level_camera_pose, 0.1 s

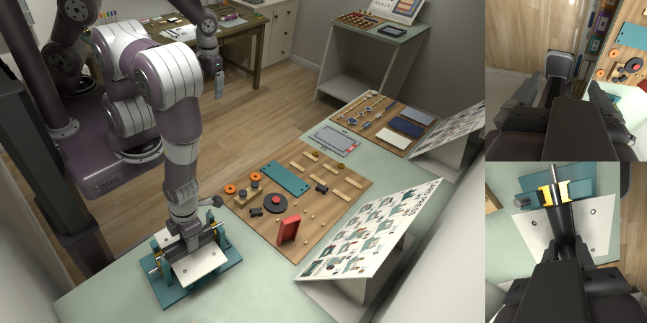R -114 721 434, 0 100 0, -58 0 82, 36. L -92 531 925, 0 100 0, 70 0 -71, 94. Base. Camera 1679, 3 69 72, 100 -5 0
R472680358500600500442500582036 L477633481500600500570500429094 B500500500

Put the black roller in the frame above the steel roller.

R471680358500600500443500582000
